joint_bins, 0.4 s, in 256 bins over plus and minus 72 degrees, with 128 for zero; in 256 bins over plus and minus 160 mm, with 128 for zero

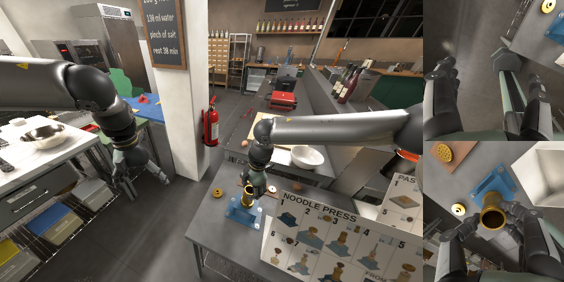R joints 110 26 -117 103 -69 14 -50, 517 -126 187, -1 0 -100, -81 -59 0, 40, tips 0 -30 145, 23 17 146, 0 28 147, -23 17 146. L joints -31 134 49 128 -72 33 -108, 415 253 344, 0 0 -100, 0 -100 0, 126, tips 0 76 145, 23 -74 147, 0 -74 147, -23 -74 147. Torso joints 774. Base. Camera 143 9 716, 80 7 -59, 8 -100 0

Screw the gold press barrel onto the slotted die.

125 130 132 129 125 124 216 52 128 128 128 128 128 128 128 128 128 128 128 128 128 128 128 128 128 128 128 255 128 128 128 128 128 128 128 128 128 128 128 128 127 128 128 128
